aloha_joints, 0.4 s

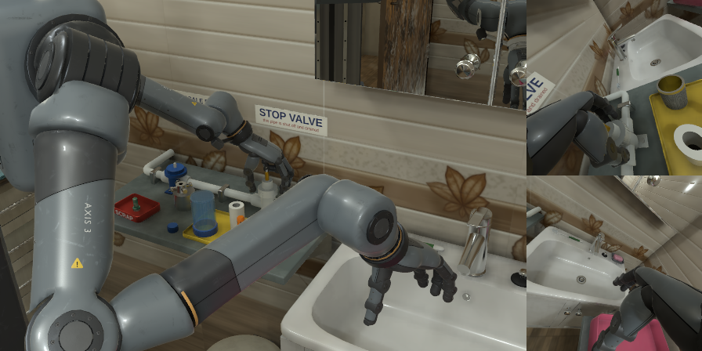R joints -32 35 15 131 38 -63 4, 389 -425 216, 0 1 -100, 100 0 0, 96, tips 17 -13 122, 29 106 123, 6 107 125, -18 107 121. L joints 32 52 -66 90 46 -28 15, 568 182 71, 0 1 -100, -78 63 0, 55, tips 17 -11 124, 27 -83 125, 6 -82 124, -13 -40 65. Torso joints 910. Base. Camera -158 -917 819, 48 74 -48, 82 -57 -5
[0.557, 0.910, -1.152, 1.573, 0.807, -0.483, 0.257, 0.57, 0.017, -0.011, 0.124, 0.027, -0.083, 0.125, 0.006, -0.082, 0.124, -0.013, -0.040, 0.065, -0.551, 0.607, 0.260, 2.279, 0.669, -1.105, 0.076, 1.00, 0.017, -0.013, 0.122, 0.029, 0.106, 0.123, 0.006, 0.107, 0.125, -0.018, 0.107, 0.121, 0.910, 0.000, 0.000, 0.000]

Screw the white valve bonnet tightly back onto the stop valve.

[0.263, 0.592, -0.814, 1.556, 0.031, -0.934, 1.055, 0.57, 0.017, -0.011, 0.124, 0.027, -0.082, 0.125, 0.006, -0.081, 0.124, -0.013, -0.040, 0.066, -0.550, 0.607, 0.260, 2.277, 0.669, -1.104, 0.076, 1.00, 0.017, -0.013, 0.122, 0.029, 0.106, 0.124, 0.006, 0.107, 0.125, -0.018, 0.107, 0.121, 0.910, 0.000, 0.000, 0.000]
